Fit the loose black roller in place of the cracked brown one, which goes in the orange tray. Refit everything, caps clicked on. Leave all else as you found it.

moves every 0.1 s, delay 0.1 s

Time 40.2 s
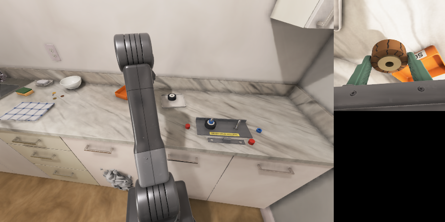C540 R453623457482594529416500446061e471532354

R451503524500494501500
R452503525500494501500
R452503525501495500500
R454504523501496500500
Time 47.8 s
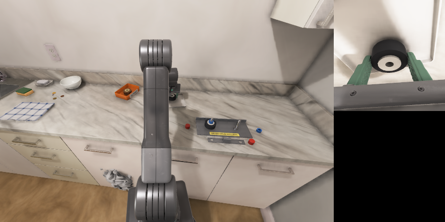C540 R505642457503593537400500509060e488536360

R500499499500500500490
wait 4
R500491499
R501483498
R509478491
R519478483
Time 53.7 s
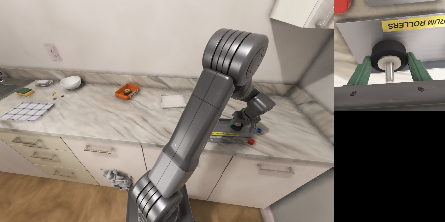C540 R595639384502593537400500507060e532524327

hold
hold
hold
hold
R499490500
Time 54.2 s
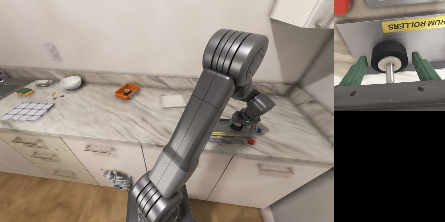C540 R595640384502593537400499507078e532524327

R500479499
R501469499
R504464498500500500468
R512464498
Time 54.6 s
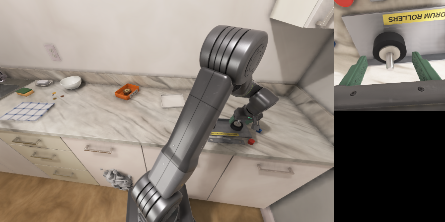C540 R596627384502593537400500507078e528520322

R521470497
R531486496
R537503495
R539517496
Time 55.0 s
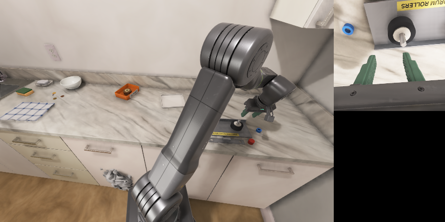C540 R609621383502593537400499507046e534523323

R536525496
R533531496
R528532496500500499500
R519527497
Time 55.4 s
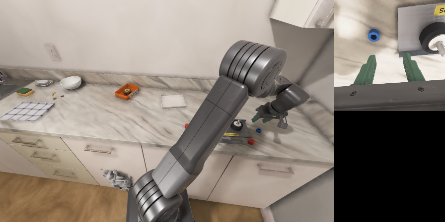C540 R622632381502593537400499507046e548533327

R510520498
R504510499
hold
hold
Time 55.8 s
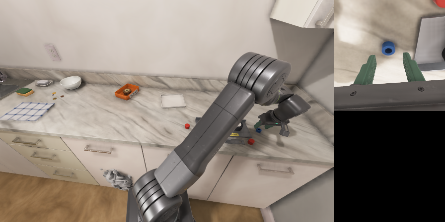C540 R627640381502593537400500507046e551537328

hold
R499507499
R499514499499500500500
R499515500
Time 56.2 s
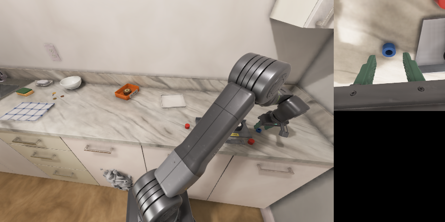C540 R627643381502593536400500507046e552538329

R499511500
R499505499
R499501499
hold
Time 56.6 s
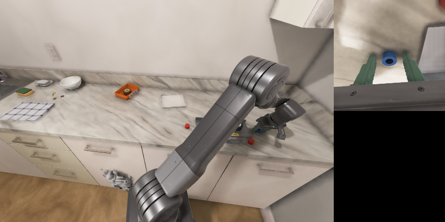C540 R627646381502593536400500507046e553539330

R499499500500500500460
R499499500500500500460
R499499499500500500460
hold
R499499499500500500462
hold
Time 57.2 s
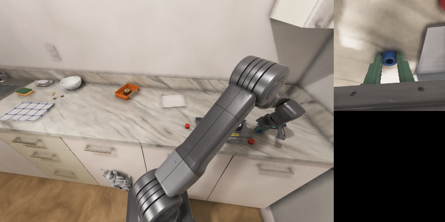C540 R627646381502593536400499507024e553539330

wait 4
R499491500
R497482500
R489471501
R478464502
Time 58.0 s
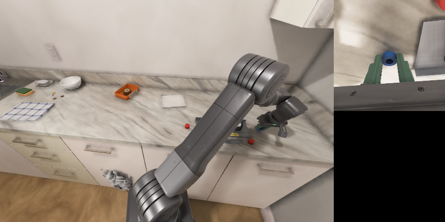C540 R625639381502593536400500507024e550536328

R465463503
R456468504
R451474504
R451481505
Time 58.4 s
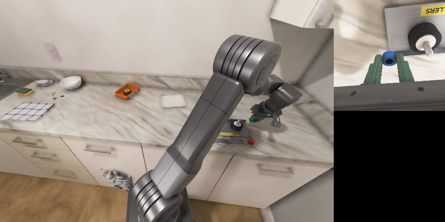C540 R607625383503593536400500507024e534523324

R460492504
R473501502
R487503501
R495501500
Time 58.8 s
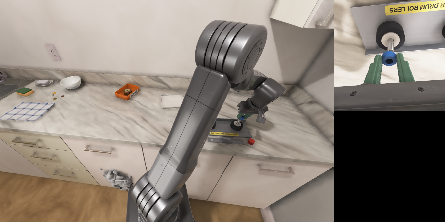C540 R595624384502593536400500507024e526519322

hold
hold
R499502500
R499505500
R499506499
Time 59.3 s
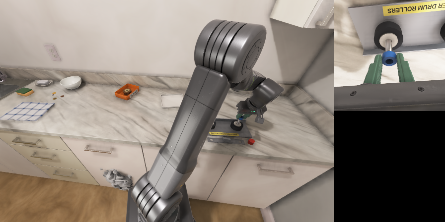C540 R595625384502593536400500507024e527519322

R499507499
R499511499
R499515500
R499516500
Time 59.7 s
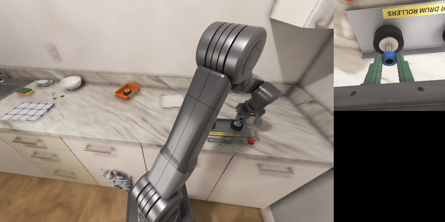C540 R595629384502593536400499507024e529521324

R499515499
R499509499
hold
R499500499
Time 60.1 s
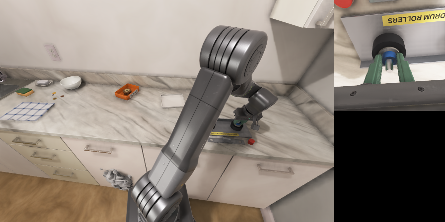C540 R595634384502593536400500507024e530522325

hold
R499500499500501500517
hold
R499500500
hold
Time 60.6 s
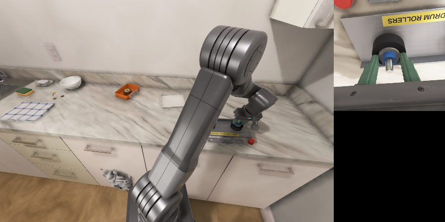C540 R595635384502593536400500508041e530522325

hold
hold
R499493499
R499484499
R497470497
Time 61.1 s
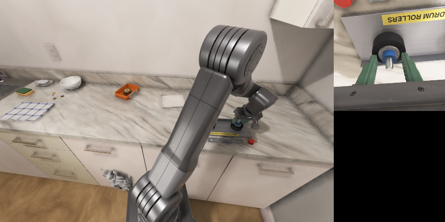C540 R595632384502593536400500508041e529521324

R495461495499500500517
R488465488
R481478481499500500500
R474499474498500500500
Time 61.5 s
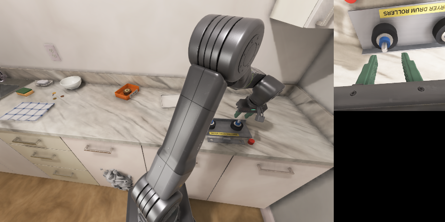C540 R590618379503594535400500508041e520515316

R470519470
R471532471499500500500
R474536474498500500500
R480532481
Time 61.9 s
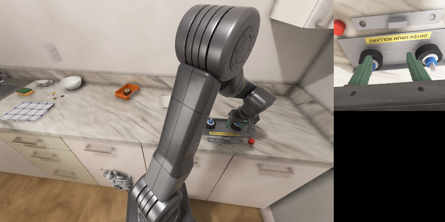C540 R578630367503595533400500508058e516513312

R486524488
R493513494499500500500
hold
hold
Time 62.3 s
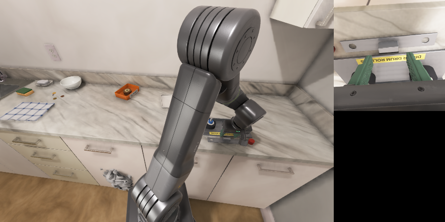C540 R575637363503595531400500508058e517513313

R499499499
R499501499
R499509500
R500518500
R500519500
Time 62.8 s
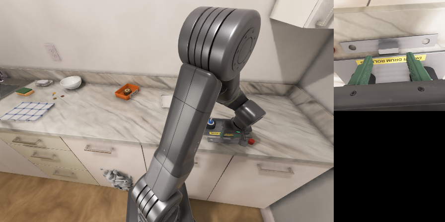C540 R575640364502595531400500508058e520515316

R499514499
R498507499
hold
hold
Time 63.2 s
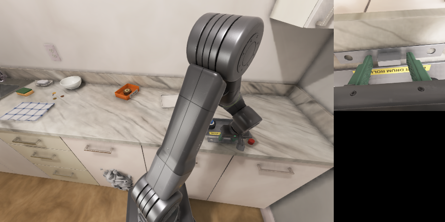C540 R575645363502595531400500508058e522516318

R500500500500500500460
R500500500500500500460
R499499499500500500460
R499499499
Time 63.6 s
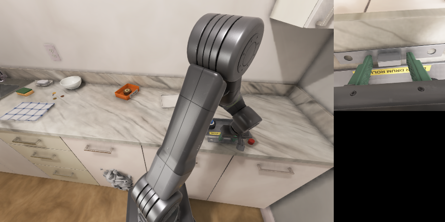C540 R575645363502595531400500508057e522516318

R499499500500500500460
R499500500500500500462
hold
hold
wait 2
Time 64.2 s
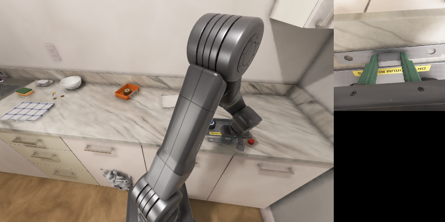C540 R575645363502595531400500508038e522516318

hold
R499492500
R499483500
R499470503
R500462509
R501460519
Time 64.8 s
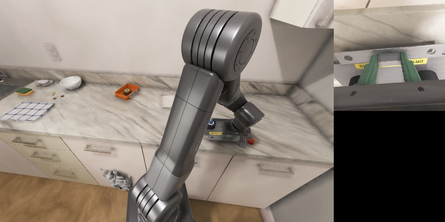C540 R575636364502595531400500508038e516513313

R501463529
R502471537
R502480539
R501493531
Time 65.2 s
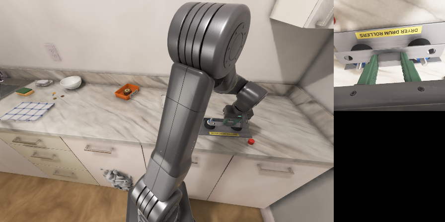C540 R576622378502595531400500508038e513513315

R500503519
R499505508
hold
R499498499
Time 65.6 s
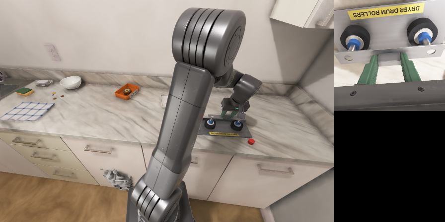C540 R576623385502595531400500508038e515514318

hold
hold
hold
R499502499
R500506499
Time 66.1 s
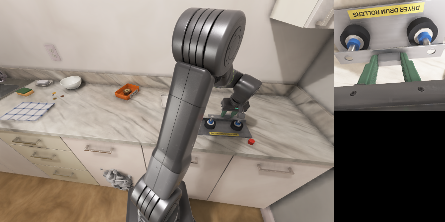C540 R576622385502595531400500508038e515514319

R500507499
R499506499
R498507499
R499509500
